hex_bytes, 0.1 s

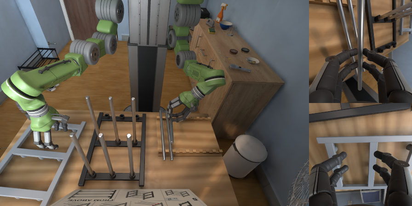R -353 570 362, 0 100 0, -7 0 -100, 61, tips 18 -39 147, 18 39 147, -18 39 147, -18 -39 147. L 118 581 507, -61 78 -13, -79 -58 19, 6, tips 19 10 146, 18 -12 146, -18 -12 146, -18 11 146. Base. Camera 666, 4 70 71, 100 -6 0

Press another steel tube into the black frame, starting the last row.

80080080080080080082C8008008008008008008008008008008008007E98FB82977F88C8E9FFF800800800800800800800800800800800800800800800
